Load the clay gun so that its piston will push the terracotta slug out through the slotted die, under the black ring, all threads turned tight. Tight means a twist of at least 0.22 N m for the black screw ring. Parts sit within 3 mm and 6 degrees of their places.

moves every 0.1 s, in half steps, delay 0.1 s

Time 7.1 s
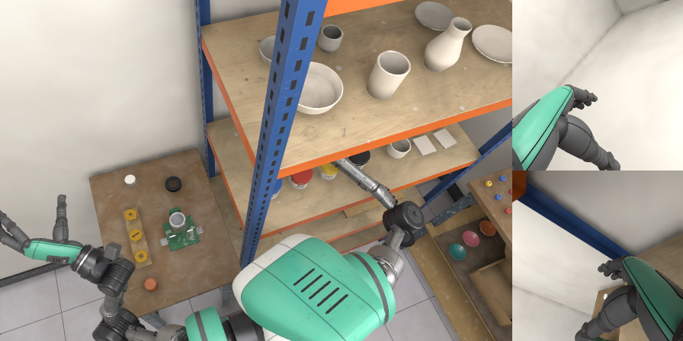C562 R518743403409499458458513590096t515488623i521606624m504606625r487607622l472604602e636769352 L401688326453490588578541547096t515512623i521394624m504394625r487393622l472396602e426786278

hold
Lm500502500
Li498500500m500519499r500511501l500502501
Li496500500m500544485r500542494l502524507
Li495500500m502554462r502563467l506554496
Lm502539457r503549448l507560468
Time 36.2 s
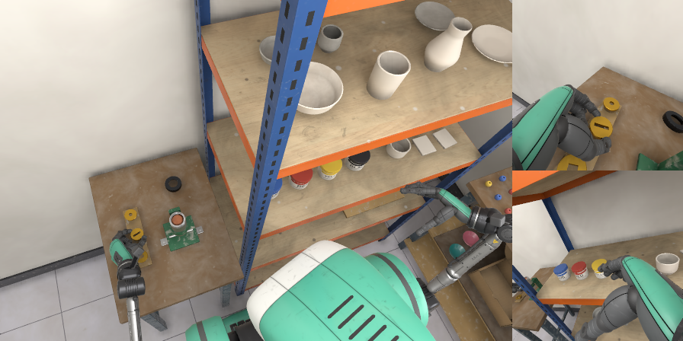C562 R624731344417555490481489597096t515488623i521606624m504606625r487607622l472604602e637778294 L431797349535565567587502452022t515480624i515429625m507456565r490459558l479459553e450772220

L546412483500538500500
L555412484500540500500
L560414486500538500500
L560424493500536500500
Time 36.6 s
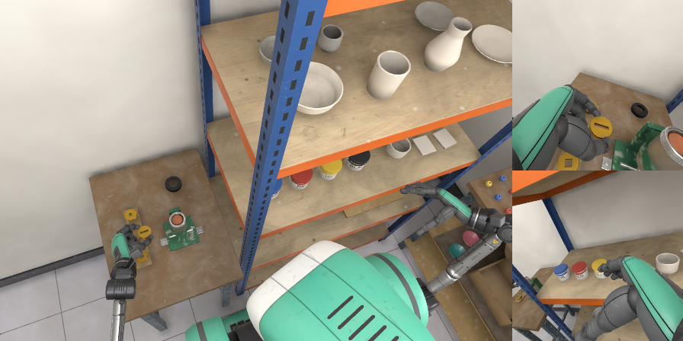C562 R624731344417555490481489597096t515488623i521606624m504606625r487607622l472604602e637778294 L442779345551565556572503430023t515480624i515429625m507455564r490458558l478459552e437755216

L555436499501532498500e463446510
L543454505501524498500e470458515
L529470508501516498500
L515484506500508500500
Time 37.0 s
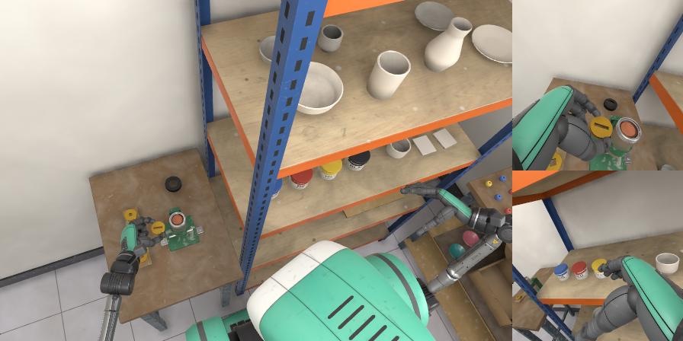C562 R624731344417555490481489598096t515488623i521606624m504606625r487607622l472604602e637778294 L451769345560565546559503419023t515480624i515429625m507455564r490458558l478459552e431746218

hold
hold
hold
hold
L508500506
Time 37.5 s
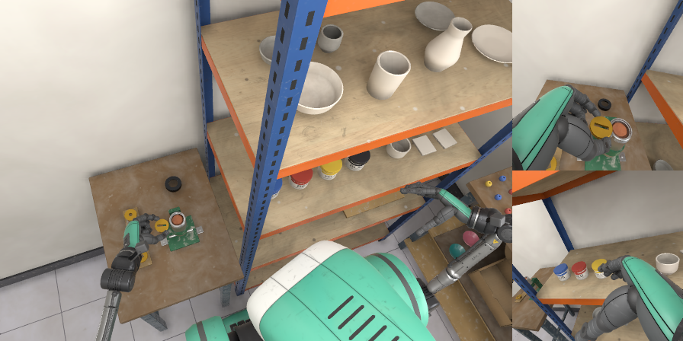C562 R624731344417555490481489598096t515488623i521606624m504606625r487607622l472604602e637778294 L452768345561565545557503418023t515480624i515429625m507455564r490458558l478459552e430746219

L519500512
L530498521
L535500526
L535502526
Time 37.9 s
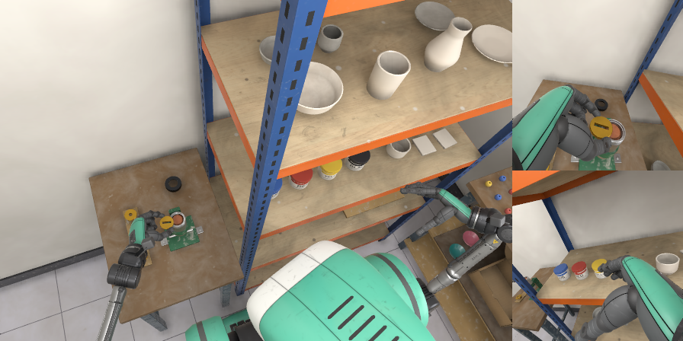C562 R624731344417555490481489598096t515488623i521606624m504606625r487607622l472604602e637778294 L457768349561565545557503418023t515480624i515429625m507455564r490458558l478459552e427744223

L528506521499500497500
L521508513
L510512507
L506514502
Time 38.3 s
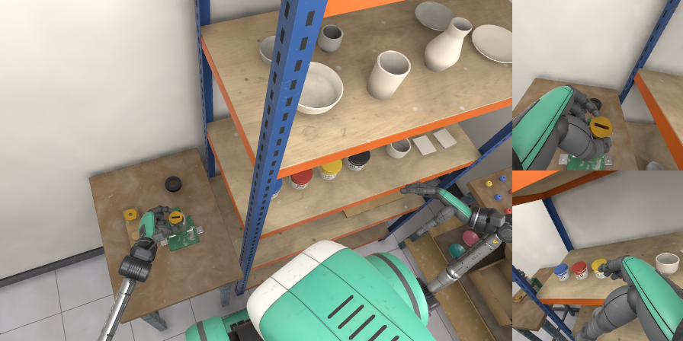C562 R624731344417555490481489598096t515488623i521606624m504606625r487607622l472604602e637778294 L462770352562565544557501418023t515480624i515429625m507455564r490458558l478459552e426744228

L502512501t500494499i500506499
L500508500t500498500i500502500
Lt500501500i500499500
L498502499t500501500
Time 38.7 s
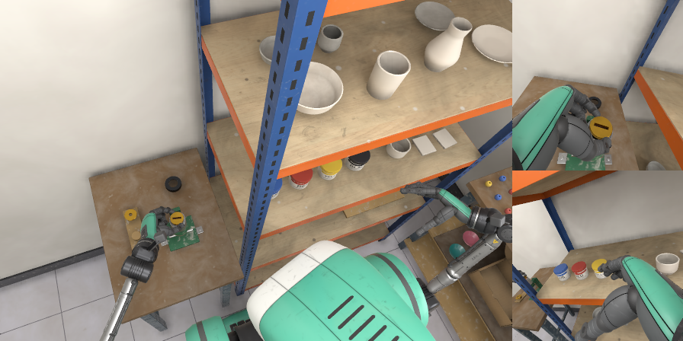C562 R624731344417555490481489598096t515488623i521606624m504606625r487607622l472604602e637778294 L462772352562565545557501418024t515481624i515428626m507455564r490458558l478459552e426745228

Lt500502500i500498500
L500500500t500502500i500498500
Lt500505500i500494500m500500502r500500501l500500501
Li500494500m500501505r500502503l500500503
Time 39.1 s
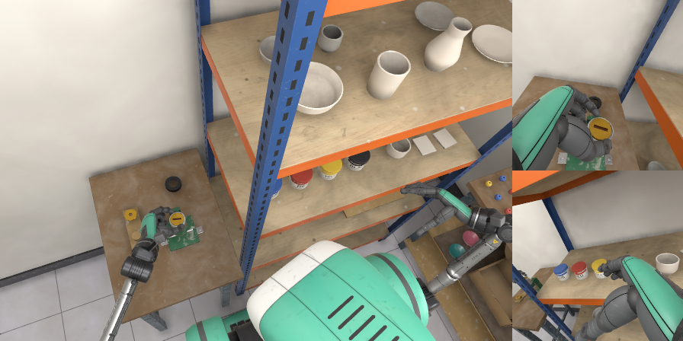C562 R624731344417555490481489598096t515488623i521606624m504606625r487607622l472604602e637778294 L462772352562565545557501418030t515484624i515423625m507455565r490459558l478459553e426745228

Lm500500506r501503504l500501503
L500496500499500502500m500500506r500501505l500500503
L502484505498504506500t500506500i500494500m500501505l500500502
L502468512493508510500t500510500i500490500r500499503
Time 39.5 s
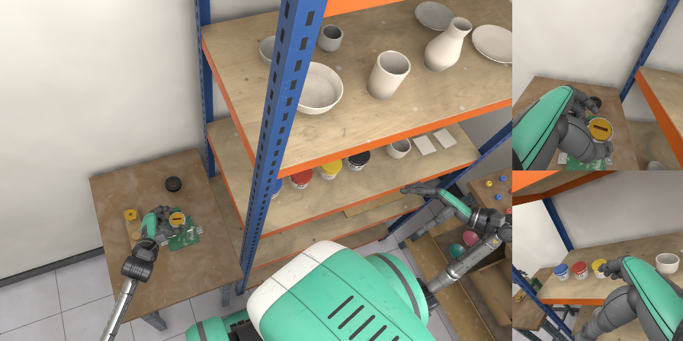C562 R624731344417555490481489597096t515488623i521606624m504606625r487607622l472604602e637778294 L462770353561567543556502417038t515489625i515417626m507456573r490460564l478459557e425744229

L499458523490510513500l500500502e483490545
L498456536489512517500r500500502e494524565
L497462553488516519500l501501502e509560591
L493478573488520523500m500500501e517562618
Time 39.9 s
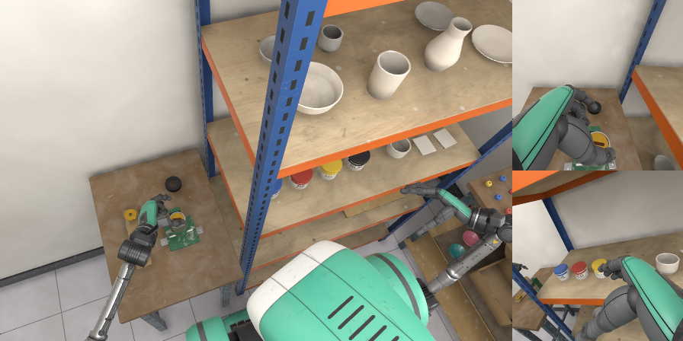C562 R624731344417555490481489597096t515488623i521606624m504606625r487607622l472604602e637778294 L462764359557576533549501413047t515496624i515411625m507457574r490460566l478460559e424748242

L492500586486522527500
L490520589488524529500
L488534584489522530500
L487546577489522530500
